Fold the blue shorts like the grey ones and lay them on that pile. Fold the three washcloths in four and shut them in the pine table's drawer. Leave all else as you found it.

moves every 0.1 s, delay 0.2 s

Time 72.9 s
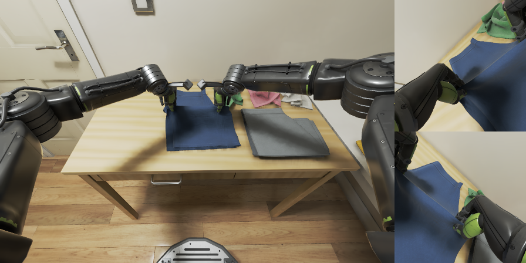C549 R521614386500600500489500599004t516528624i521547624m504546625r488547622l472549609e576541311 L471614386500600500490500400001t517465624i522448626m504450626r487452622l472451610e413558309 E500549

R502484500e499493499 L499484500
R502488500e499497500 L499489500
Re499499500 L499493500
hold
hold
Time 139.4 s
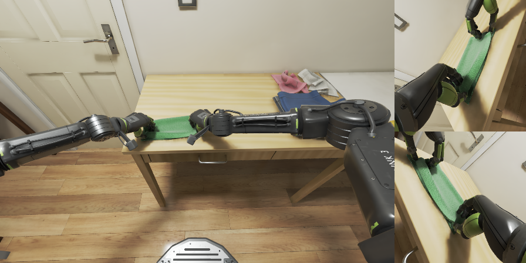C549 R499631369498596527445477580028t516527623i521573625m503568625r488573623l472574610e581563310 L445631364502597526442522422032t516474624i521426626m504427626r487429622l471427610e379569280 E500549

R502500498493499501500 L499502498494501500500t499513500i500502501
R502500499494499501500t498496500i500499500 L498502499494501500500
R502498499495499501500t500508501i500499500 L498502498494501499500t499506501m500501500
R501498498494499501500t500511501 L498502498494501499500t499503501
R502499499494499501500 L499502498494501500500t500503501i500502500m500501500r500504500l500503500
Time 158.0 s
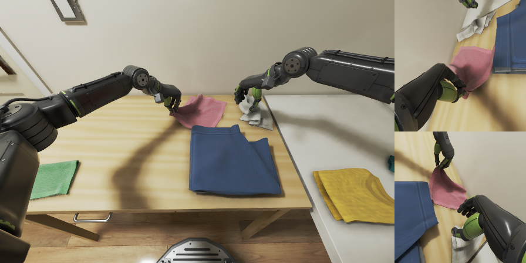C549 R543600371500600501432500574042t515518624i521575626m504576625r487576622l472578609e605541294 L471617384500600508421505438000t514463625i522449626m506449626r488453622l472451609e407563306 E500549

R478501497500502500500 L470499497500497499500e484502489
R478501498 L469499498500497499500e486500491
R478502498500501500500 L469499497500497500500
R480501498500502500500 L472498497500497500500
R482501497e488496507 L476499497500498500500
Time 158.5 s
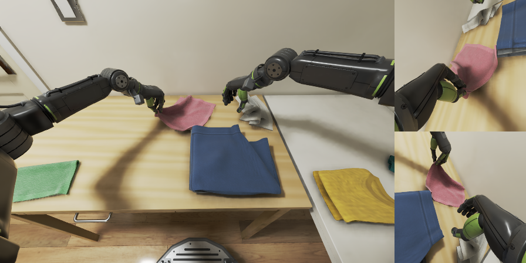C549 R531601371500600500434500575042t515518624i521575626m504576625r487576622l472578609e599539299 L455617383501600508426506433000t514463625i522449626m506449626r488453622l472451609e397563300 E500549

R486500498e489495506 L481499497500498500500
R490500498 L487498497
L494498498
hold
R501499499
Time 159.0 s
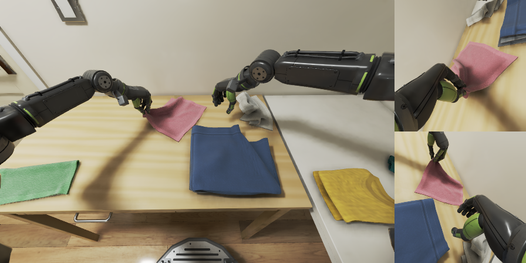C549 R523602371500600500436500577042t515518624i521575626m504576625r487576622l472578609e594537302 L443617382501600509428506431000t514463625i522449626m506449626r488453622l472451609e391563295 E500549

L501499499
hold
R500499499500501500500
L501499499
L502499499
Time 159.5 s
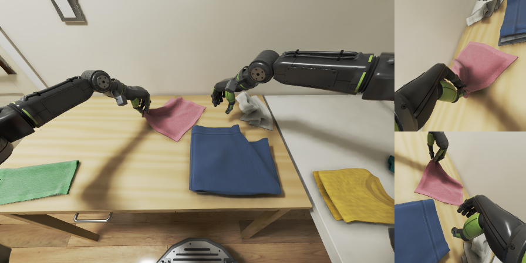C549 R522602371500600500436500577042t515518624i521575626m504576625r487576622l472578609e593537302 L442617382500600508428506431000t514463625i522449626m506449626r488453622l472451609e391563295 E500549

hold
hold
hold
R489499497500502500500t500499500i500501500m500501501r500501500l500502500
R477499496500505500500
R466501495500508500500r500501500
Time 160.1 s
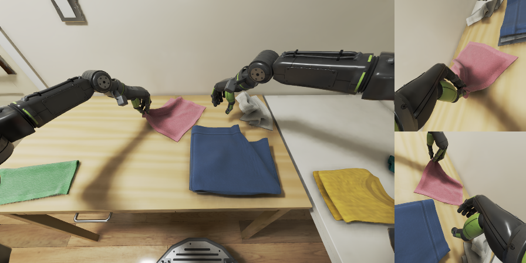C549 R522602371500600500436500577042t515518624i521575626m504576625r487576622l472578609e593537302 L442617382500600508428506431000t514463625i522449626m506449626r488453622l472451609e391563295 E500549

R459503494500510500500t500499500
R458504494500511500500e462492513
R461506494500511500500e462493511
R465507495500511501500
R467508495500511501500
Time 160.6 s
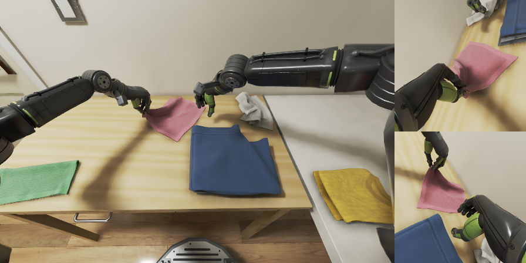C549 R502603368500600500451500587045t515517624i521576626m504577626r487577622l472579609e575532309 L443617382500600508428506431000t514463625i522449626m506449626r488453622l472451609e391563295 E500549

R471511495500511500500
R473513495501510500500
R476519495502508501500
R478526495502506501500e476526507
R482530496501505500500
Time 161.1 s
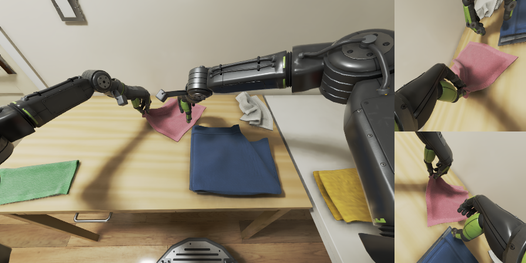C549 R486609367500600501467499594045t515517624i521576626m504577626r487577622l472579609e561534313 L443617382500600508428506431000t514463625i522449626m506449626r488453622l472451609e392563295 E500549

R486530497501505501500
R490524497502504501500
R494517497501503500500
R497509498
hold
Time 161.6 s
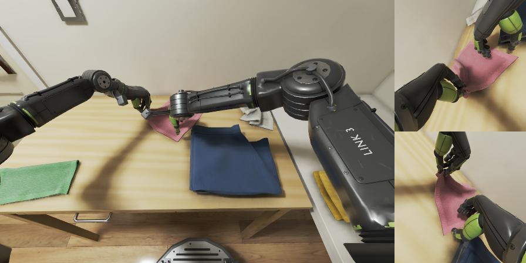C549 R476625365499600503477496597045t515517624i521576626m504577626r487577622l472579609e549548315 L443617382500600508428506431000t514463625i522449626m506449626r488453622l472451609e392563295 E500549

hold
hold
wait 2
R503498499
hold
hold
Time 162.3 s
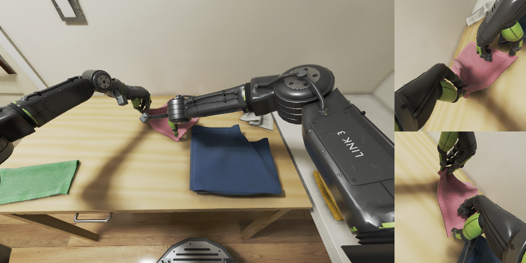C549 R476627365499600503478497597045t515517624i521576626m504577626r487577622l472579609e549548315 L443617382500600508428506431000t514463625i522449626m506449626r488453622l472451609e392563295 E500549

hold
R501501499
R501503499
R501506499
R501507499
R501507499
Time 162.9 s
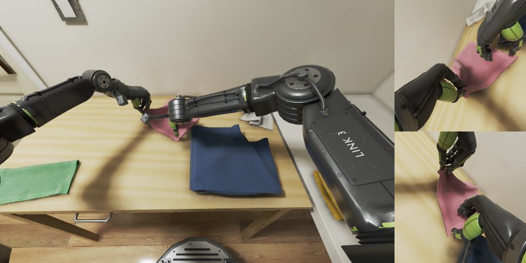C549 R476627365499600503478497597045t515517624i521576626m504577626r487577622l472579609e549549315 L443617382500600508428506431000t514463625i522449626m506449626r488453622l472451609e392563295 E500549

R501506499
R501505499e500511501
R501503499501501500500e502513500 Le501501500
hold
R501499499500500501500
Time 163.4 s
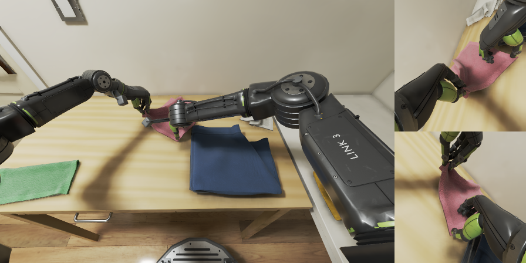C549 R476631365499600503478497597045t515517624i521576626m504577626r487577622l472579609e549552315 L443617382500600508428506431000t514463625i522449626m506449626r488453622l472451609e392563295 E500549

hold
hold
hold
R501500500
R501502500
R500503499
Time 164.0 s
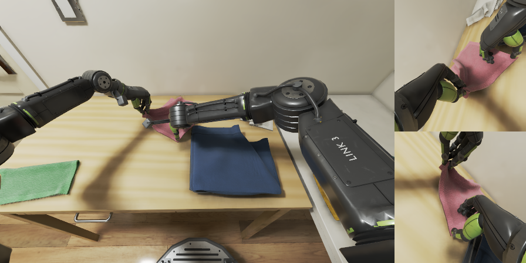C549 R476632366499600504478496598045t515517624i521576626m504577626r487577622l472579609e550555315 L443617382500600508428506431000t514463625i522449626m506449626r488453622l472451609e392564295 E500549

R500503499
R501504498
Rm501500499
hold
hold
hold
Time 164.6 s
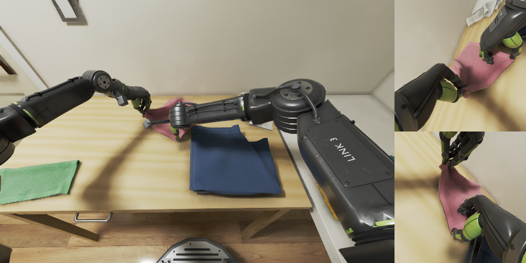C549 R476633366499600504478496598045t515517624i521577626m504577625r487577622l472579609e549556316 L443617382500600508428506431000t514463625i522449626m506449626r488453622l472451609e392564296 E500549

R501503499t500505500i500494499m500496500r500495500l501494500
hold
Ri500495500m500496500r500495500l500494500
Rt501505500i500497500m500496500r500495500l500495500
Ri500496500m500496500r500495500l500495500
Rt501500500i500496500m499496500r500495500l500495500
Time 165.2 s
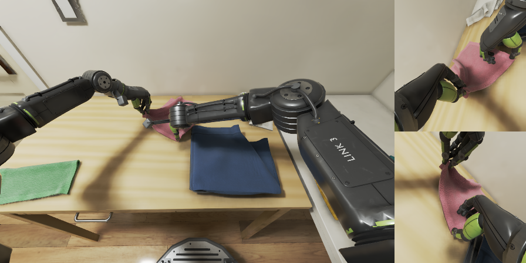C549 R476633366499600503478497598039t514518624i521571625m504572625r487572622l472573609e549556316 L443617382500600508428506431000t514463625i522449626m506449626r488453622l472451609e392564296 E500549

Ri500496500m499496500r500495500l500495500
Ri500496500m500496500r500495500l500495500
R501502499i500496500m500496500r500495500l500495500
Ri500496500m500496500r500495500l500495500
R501503499i500496500m500496500r500494500l500495500
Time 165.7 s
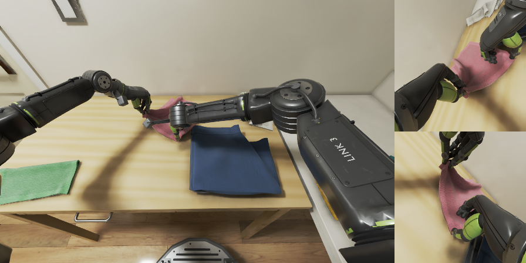C549 R476633366499600503478497598033t515517624i521565625m504566625r487563622l472564609e549556316 L443617382500600508428506431000t514463625i522449626m506449626r488453622l472451609e392564296 E500549

Ri500495500m500496500r500494500l500495500
R501503498i500495500m500496500r500494500l500495500
Ri500495500m500496500r500494500l500495500
Ri500495500m500496500r500494500l500495500
Ri500494500m500496500r500494500l501495500
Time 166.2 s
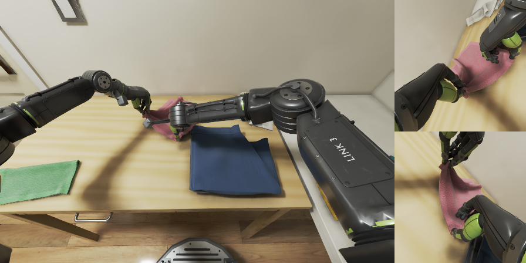C549 R476633366499600503478496598027t515517624i521558626m504560625r487553622l472556609e549556316 L443617382500600508428506431000t514463625i522449626m506449626r488453622l472451609e392564296 E500549

Ri500494500m500496500l501495500
Ri500493499m500496500
Ri500493498m500495500
Rm500495500
Rm500495500
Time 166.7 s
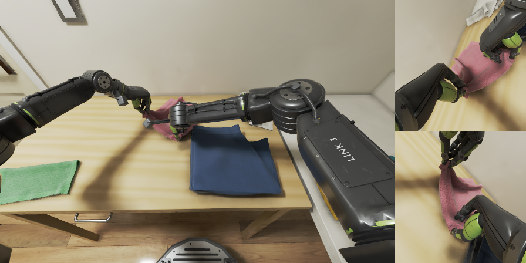C549 R476633366499600504478496598021t515517624i521551626m504554625r487548622l473549609e549556316 L443617382500600508428506431000t514463625i522449626m506449626r488453622l472451609e392564296 E500549

Rm500495500
Rt501514499m500499499
Rt502529494i499492496m501496497
Rt504540487i498485493m501493496
R501503499t504535486i497483492m501491496
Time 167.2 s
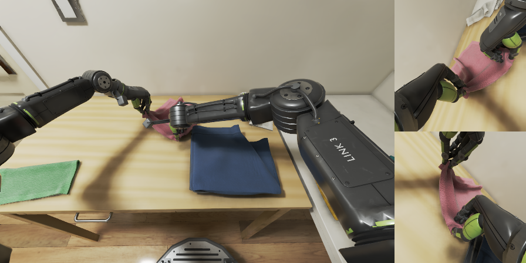C549 R476633366499600503478496598010t515523624i521547624m504548625r487547622l473549609e549556316 L443617382500600508428506431000t514463625i522449626m506449626r488453622l472451609e392564296 E500549

Rt504533486
R501503499t504534485i497482490m501489495
Rt504536484i497483491m500489495
R501503499
R501503500t505537484
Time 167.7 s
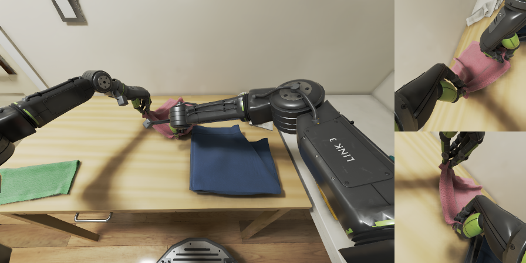C549 R476633366499600504478496598001t515530624i521545624m503547625r487547622l473549609e549556316 L443617382500600508428506431000t514463625i522449626m506449626r488453622l472451609e392564296 E500549

hold
hold
R501503500
hold
R501503500
R501503500
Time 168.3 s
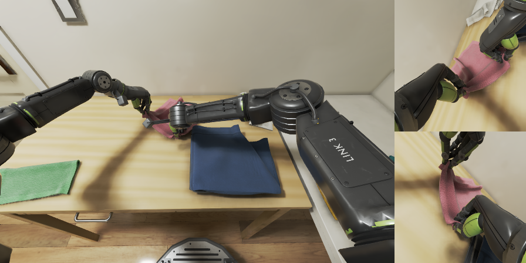C549 R476633367499600504478496598001t515530624i521546624m503547625r487547622l473549609e549556316 L443617383500600508428506431000t514463625i522449626m506449626r488453622l472451609e392564296 E500549

R501503500
R501503500
R501503500
hold
hold
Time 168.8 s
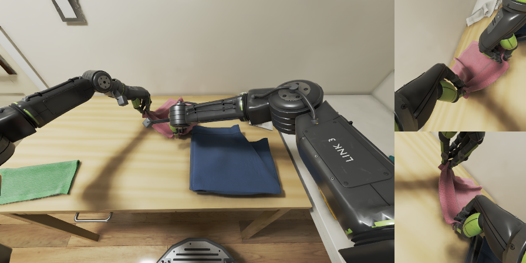C549 R476633367499600504478496598001t515530624i521546624m503547625r487547622l473549609e549556316 L443617383500600508428506431000t514463625i522449626m506449626r488453622l472451609e392564296 E500549

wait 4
R501492499501499500500 L497494498500499500500
R501481498501498499500 L494488496501498500500
R500472497501497499500t505537483 L491482493501497500500
R500467495502496500500 L489478490501497500500
R500465495502496500500e505477499 L488476489501497500500
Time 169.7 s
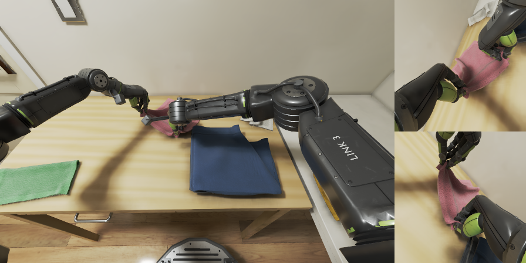C549 R476627366500600504475496597001t515531624i521546624m503547625r487547622l473549609e550552315 L440613381500600509430507429000t514463625i522449626m506449626r488453622l472451609e389562293 E500549

R500466495502496499500e504477498 L489476489501497500500
R500467496502496499500 L489475489501498500500
R500467496501496499500 L490475490501498500500e490488489
R500467496501496499500 L491475489501497500500
R500467495502496499500 L491474489501497500500
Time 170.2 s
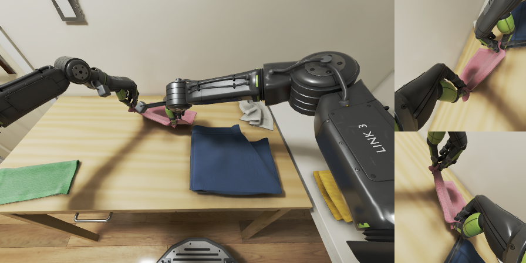C549 R475609365500600508468493594001t515531624i521546624m502547625r487547622l473549609e554540314 L434601376500599511434509426000t514463625i522449626m506448627r488453622l472451609e382556287 E500549

R499467494502496500500 L490474488501498500500
R499467495502496500500e503481495 L490474488502498500500
R500467495502496499500 L491473488502498501500
R500467495502496499500 L491473488501498501500
R500467495502497499500 L491473488501497500500
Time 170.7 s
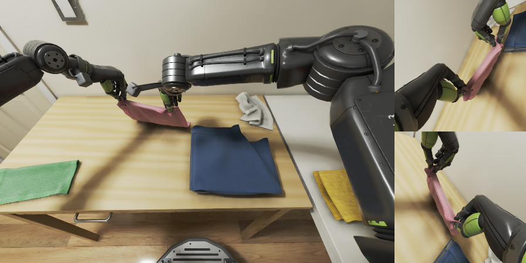C549 R473591363500599512461489591000t516532624i521547625m502547625r487547622l473549609e556530312 L429587370500599514437511423000t514462625i522449626m506448627r488453622l472451609e377552280 E500549

R499467495502497499500 L491473488501497500500
R499467495502496499500 L491472487501498501500
R500468495502496499500e501485494 L492472487501498501500
R500470495502496500500e501486494 L493473488501497500500
R500473496501497500500 L494477488501498500500
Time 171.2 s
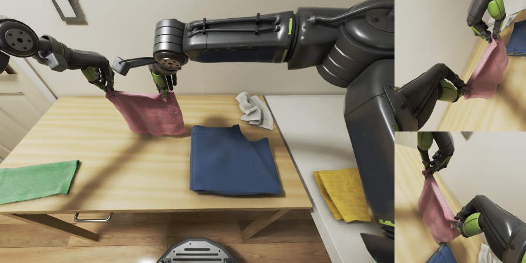C549 R471575360501599515455487588000t516533624i522548625m502547625r487547622l473549609e557524310 L426574364500599516440513421000t514462625i522449626m506448627r488453622l472451609e375549275 E500549

R501478497501498499500 L495482490501498501500e497493493
R502484498501499499500 L496486494
R503492499 L497492497
hold
hold
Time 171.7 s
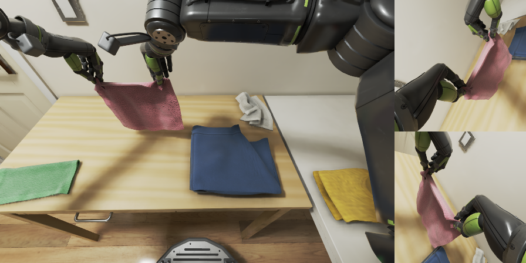C549 R470564359500598517451485586000t517533624i522548625m502547625r487547622l473549609e557518308 L424564359500598518442515420000t514462625i522449626m506448627r488453622l472451609e373545272 E500549

hold
hold
hold
R504499500
hold
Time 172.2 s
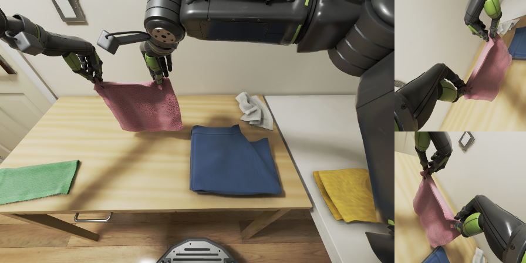C549 R470564359500599517451485586000t517533624i522548625m503547625r487547622l473549609e557518307 L424564359500598517442514420000t514462625i522449626m506448627r488453622l472451609e373545271 E500549

hold
hold
hold
hold
hold
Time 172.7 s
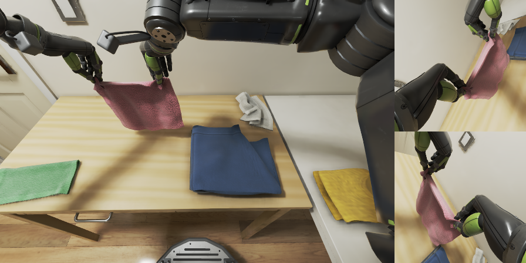C549 R470564359500599517451485586000t517533624i522548625m503547625r487547622l473549609e557518307 L424564359500598517442514420000t514462625i522449626m506448627r488453622l472451609e373545271 E500549

R502500500
R500500500
R499500500
R498499500
R498499500500499500500
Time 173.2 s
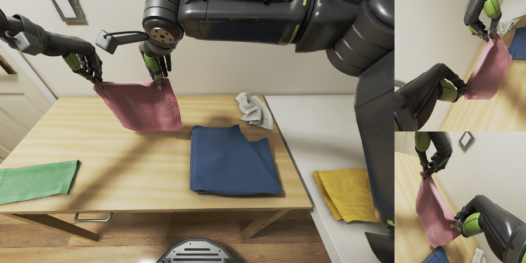C549 R469564359500599517451485586000t517533624i522548625m503547625r487547622l473549609e556518307 L424564359500598517442514420000t514462625i522449626m506448627r488453622l472451609e373545271 E500549

R498499500
hold
hold
R501500499
hold
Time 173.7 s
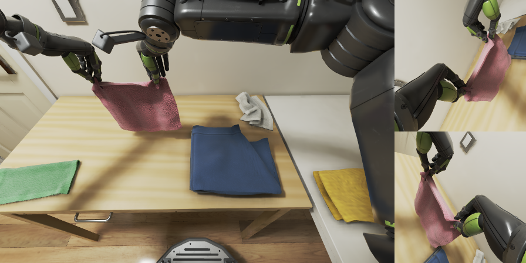C549 R468564359500599517450485585000t517533624i522548625m502547625r487547622l473549609e555519308 L423564359500598517442514419000t514462625i522449626m506448627r488453622l472451609e373545271 E500549

R501499499
hold
B499500500
B492500500
B480501500
